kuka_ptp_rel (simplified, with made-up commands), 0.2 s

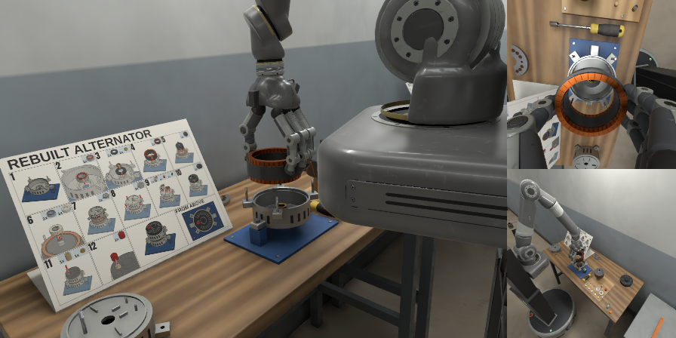R joints 10 20 -24 132 7 36 136, 388 -204 187, 0 1 -100, -98 21 0, 119, tips 0 -73 176, 30 63 179, 0 70 178, -30 63 178. Torso joints 854. Base. Camera 21 530 433, 47 -82 -31, -88 -48 -7

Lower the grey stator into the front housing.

PTP_REL {A1 1.82, A2 1.67, A3 0.06, A4 -0.38, A5 2.25, A6 -1.45, A7 -0.70}
GRIP(104.5)
